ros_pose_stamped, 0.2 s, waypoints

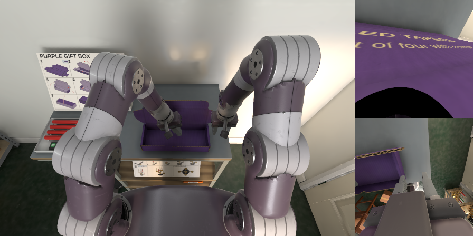R 404 -186 111, 3 -5 -100, -1 -100 5, 40. L 417 -7 80, 0 -41 -91, -1 -91 41, 0. Base. Head 0 55. Camera 13 0 770, 57 0 -82, 0 -100 0
right_pose: {position: {x: 0.4036, y: -0.1858, z: 0.1108}, orientation: {x: 1.000, y: -0.002, z: 0.013, w: 0.023}}
right_gripper: {position: 0.0402}
left_pose: {position: {x: 0.4169, y: -0.0070, z: 0.0802}, orientation: {x: 0.978, y: -0.005, z: 0.003, w: 0.210}}
left_gripper: {position: 0.0000}
base: {forward: 0.0000, left: 0.0000, turn_left: 0.000}
head: {pan: 0.001, tilt: 0.960}

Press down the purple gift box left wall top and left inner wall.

right_pose: {position: {x: 0.4016, y: -0.2043, z: 0.1154}, orientation: {x: 1.000, y: 0.002, z: 0.007, w: -0.003}}
right_gripper: {position: 0.0407}
left_pose: {position: {x: 0.4184, y: 0.0523, z: 0.0890}, orientation: {x: 0.996, y: -0.003, z: 0.012, w: 0.084}}
base: {forward: 0.0001, left: -0.0003, turn_left: 0.000}
head: {pan: 0.001, tilt: 0.962}
